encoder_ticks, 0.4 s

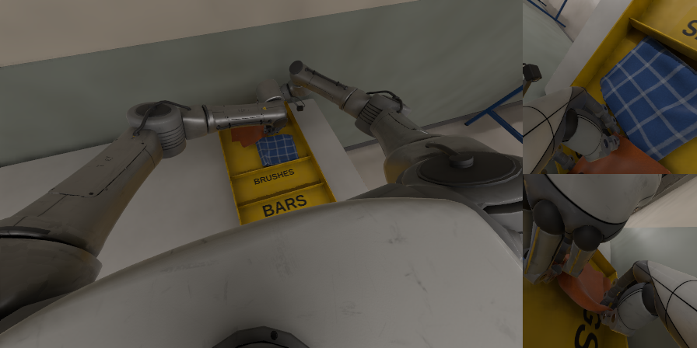R joints 44 43 -43 68 118 -53 -92, 712 -207 837, 28 36 -89, 1 93 37, 0, tips 17 42 133, 26 59 135, 6 58 134, -11 47 60. L joints 74 -1 -87 67 61 -60 -9, 598 -208 836, 28 40 -87, 1 91 42, 0, tips 17 -44 133, 25 -60 135, 7 -59 134, -11 -47 60. Torso joints 785. Base. Camera 116 -23 1462, 41 -13 -90, -31 -95 0
2543,2538,1554,2821,3393,1439,999,0,17,42,133,26,59,135,6,58,134,-11,47,60,2887,2032,1059,2812,2741,1360,1948,0,17,-44,133,25,-60,135,7,-59,134,-11,-47,60,785,0,0,2048

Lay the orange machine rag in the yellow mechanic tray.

2542,2535,1559,2812,3397,1432,990,0,18,56,128,24,52,133,6,52,131,-11,47,60,2895,2025,1050,2801,2751,1362,1948,0,19,-56,128,24,-53,133,6,-53,131,-12,-46,60,784,0,0,2048
